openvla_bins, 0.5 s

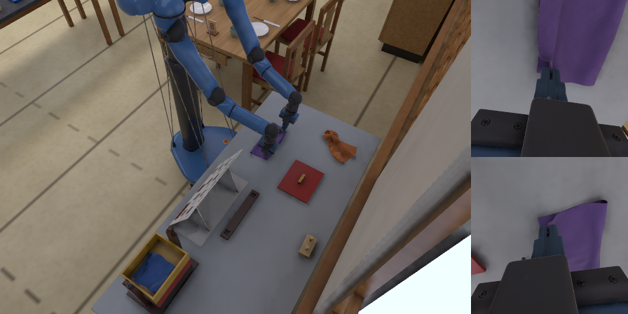R 168 -18 1830, -2 47 88, -83 -50 24, 2. L 283 -172 1940, -13 59 80, -82 -51 25, 2. Base. Camera 1531, 0 -58 -82

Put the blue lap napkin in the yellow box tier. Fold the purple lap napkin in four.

129 138 139 127 125 130 0 130 137 138 132 128 127 0 128 128 128
